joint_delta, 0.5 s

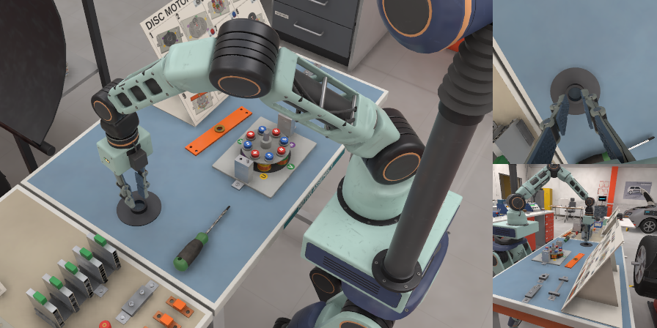R joints -51 44 -36 98 33 49 9, 496 219 53, 0 0 -100, -15 -99 0, 26. Torso joints 389. Base. Camera -149 731 1039, 37 -55 -75, -82 -57 1

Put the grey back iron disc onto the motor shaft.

R500500500501500499499526 B500500500
